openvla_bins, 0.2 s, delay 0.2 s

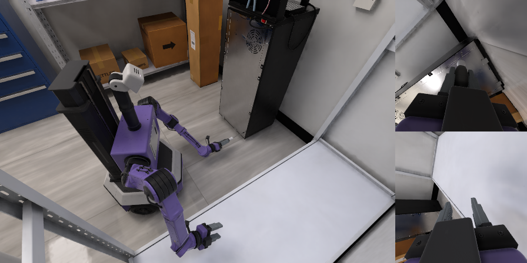R 99 479 913, 80 4 60, -16 98 14, 47. L 226 77 1512, 86 -37 35, -38 -1 92, 29. Base. Camera 1312, -3 -65 -76

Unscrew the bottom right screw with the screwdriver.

128 128 128 128 128 128 127 127 129 128 147 120 134 53 128 128 128
